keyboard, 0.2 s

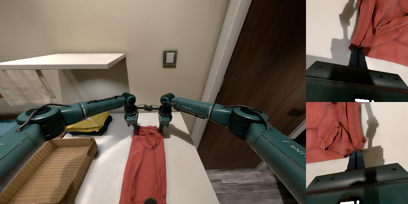R 47 465 447, -14 99 1, -3 -2 100, 3. L -102 464 452, 11 99 2, 1 2 -100, 4. Base. Head -1 31. Camera 508, 0 52 85, 100 0 0

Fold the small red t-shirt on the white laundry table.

R> r17 s15 i2 j1 x1 L> r18 s14 i3 l1 x2
